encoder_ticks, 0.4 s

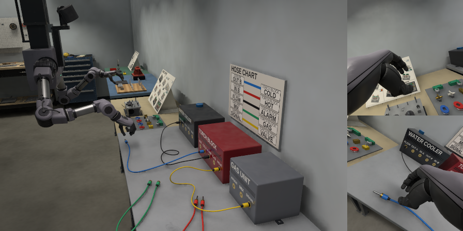R joints -4 52 108 56 -58 10, 480 -442 82, 1 18 -98, 99 11 3, 22, tips 15 28 125, 22 65 126, 5 65 125, -11 40 66, -27 38 59. L joints -5 22 140 18 -55 30, 491 260 259, 58 -35 -73, -81 -12 -58, 41, tips 15 -19 124, 23 -75 125, 5 -74 125, -13 -75 122, -34 -75 109. Torso joints 504. Base. Camera 394 -2062 726, 21 92 -32, 97 -24 -3
2004,2637,3275,2683,1393,2166,22,15,28,125,22,65,126,5,65,125,-11,40,66,-27,38,59,1991,2296,3641,2251,1420,2389,41,15,-19,124,23,-75,125,5,-74,125,-13,-75,122,-34,-75,109,504,0,0,2048

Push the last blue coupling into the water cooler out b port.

1994,2640,3275,2683,1403,2167,22,15,28,125,22,65,126,5,65,126,-11,40,66,-27,38,59,1991,2295,3641,2250,1420,2388,41,15,-19,124,23,-74,126,5,-75,126,-14,-75,122,-34,-75,109,504,0,0,2048
